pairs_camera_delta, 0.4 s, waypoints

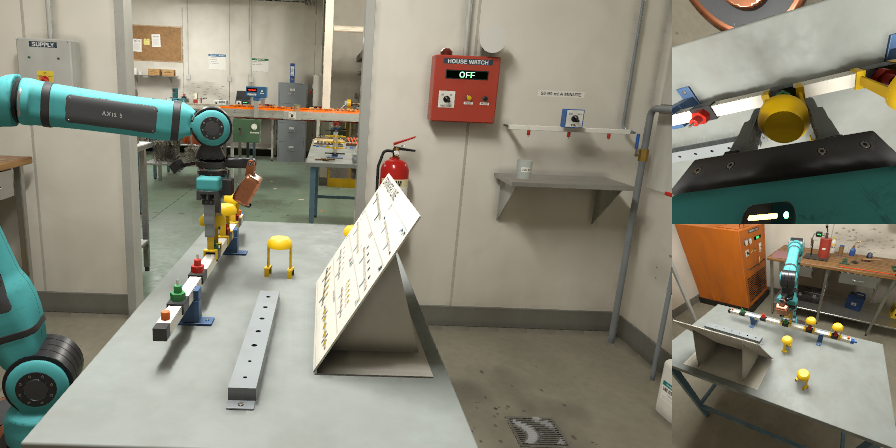R -275 8 1249, -4 97 24, -1 -24 97, 58. Camera 446, 4 -97 -24

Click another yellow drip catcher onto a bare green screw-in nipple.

position x=-1 y=+15 z=+4 rotation rx=+0.1 ry=-0.1 rz=-0.1 grip=-10
